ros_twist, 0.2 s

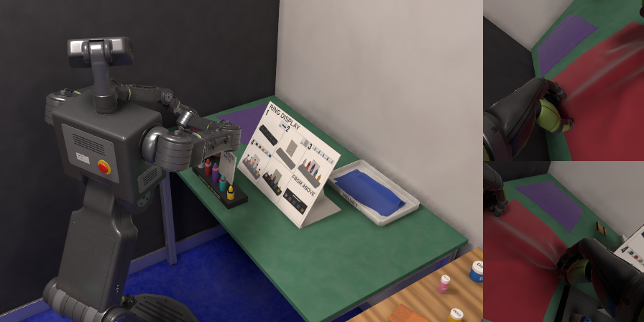R 570 24 40, 4 4 -100, 91 -42 2, 0, tips 17 39 124, 22 54 124, 4 50 121, -12 55 122, -27 57 109. L 676 200 16, 1 4 -100, -86 50 1, 47, tips 15 -16 124, 21 -77 125, 4 -77 125, -12 -78 121, -27 -80 109. Base. Camera -965 -1038 1347, 69 41 -59, 51 -86 1

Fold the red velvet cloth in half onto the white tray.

right_twist: {linear: {x: 0.000, y: 0.000, z: 0.000}, angular: {x: 0.00, y: 0.00, z: 0.00}}
right_gripper: {position: 0.000}
right_thumb: {thumb_x: 0.000, thumb_y: 0.000, thumb_z: 0.000}
right_index: {index_x: 0.000, index_y: 0.000, index_z: 0.000}
right_middle: {middle_x: 0.000, middle_y: 0.000, middle_z: 0.000}
right_ring: {ring_x: 0.000, ring_y: 0.000, ring_z: 0.000}
right_little: {little_x: 0.000, little_y: 0.000, little_z: 0.000}
left_twist: {linear: {x: -0.001, y: 0.004, z: -0.001}, angular: {x: 0.00, y: 0.00, z: 0.00}}
left_gripper: {position: 0.047}
left_thumb: {thumb_x: 0.000, thumb_y: 0.000, thumb_z: 0.000}
left_index: {index_x: 0.000, index_y: 0.000, index_z: 0.000}
left_middle: {middle_x: 0.000, middle_y: 0.000, middle_z: 0.000}
left_ring: {ring_x: 0.000, ring_y: 0.000, ring_z: 0.000}
left_little: {little_x: 0.000, little_y: 0.000, little_z: 0.000}
cmd_vel: {linear: {x: 0.000, y: 0.000}, angular: {z: 0.00}}
